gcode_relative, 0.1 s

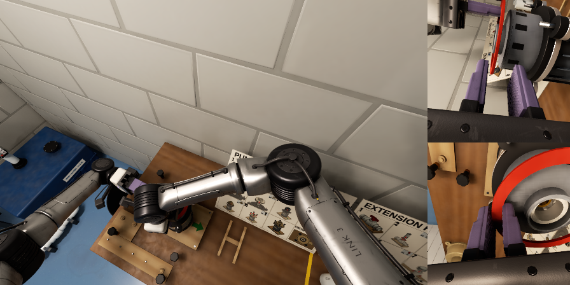R 364 144 237, 0 0 -100, 99 -11 0, 12. L 462 232 223, -43 -90 1, 0 0 -100, 26. Base. Camera 229 -2 876, 54 -1 -84, -2 -100 0

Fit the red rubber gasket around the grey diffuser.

T1 G91 G1 X0.0 Y0.0 Z0.0 A0.0 B0.0 C0.0 S0.0
T2 G91 G1 X-0.4 Y-0.7 Z0.2
